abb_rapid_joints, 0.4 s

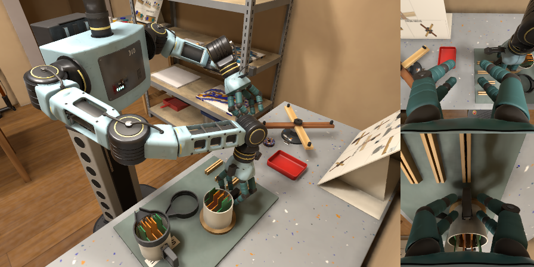R joints 76 10 -85 57 -108 96 -113, 553 -101 63, -7 -20 -98, 94 -34 0, 33, tips 19 -25 130, 19 25 131, -19 26 131, -19 -25 131. L joints 57 36 -49 120 45 -91 133, 529 87 240, 61 -22 -76, -33 -94 0, 42, tips 19 29 131, 19 -29 131, -19 -29 131, -19 29 131. Torso joints 690. Base. Camera 683 -577 663, -36 71 -60, 90 44 -2
T_ROB_R: MoveAbsJ [76.2,10.4,-85.1,56.9,-107.8,95.5,-113.3], vmax, fine, tool0;
T_ROB_R: g_MoveTo 33.1;
T_ROB_R: Set_thumb [18.6,-24.6,130.4];
T_ROB_R: Set_index [18.6,24.8,130.8];
T_ROB_R: Set_middle [-18.6,25.5,130.8];
T_ROB_R: Set_ring [-18.6,-25.4,130.9];
T_ROB_L: MoveAbsJ [56.9,35.5,-48.8,120.1,44.6,-91.5,132.8], vmax, fine, tool0;
T_ROB_L: g_MoveTo 41.8;
T_ROB_L: Set_thumb [18.6,29.2,131.3];
T_ROB_L: Set_index [18.6,-28.8,131.5];
T_ROB_L: Set_middle [-18.6,-28.8,130.8];
T_ROB_L: Set_ring [-18.6,28.6,131.1];
Set_torso [690.2];
Set_base [0.0,0.0,0.0];

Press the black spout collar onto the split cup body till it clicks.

T_ROB_R: MoveAbsJ [80.5,15.6,-79.9,66.2,-104.7,102.4,-108.0], vmax, fine, tool0;
T_ROB_R: g_MoveTo 39.3;
T_ROB_R: Set_thumb [18.6,-31.3,130.4];
T_ROB_R: Set_index [18.6,31.7,130.9];
T_ROB_R: Set_middle [-18.6,31.6,130.8];
T_ROB_R: Set_ring [-18.6,-31.6,130.9];
T_ROB_L: MoveAbsJ [57.0,35.5,-48.8,120.1,44.6,-91.6,132.8], vmax, fine, tool0;
T_ROB_L: g_MoveTo 41.9;
T_ROB_L: Set_thumb [18.6,29.3,131.2];
T_ROB_L: Set_index [18.6,-28.9,131.4];
T_ROB_L: Set_middle [-18.6,-28.7,131.1];
T_ROB_L: Set_ring [-18.6,28.7,131.0];
Set_base [0.1,0.2,0.0];
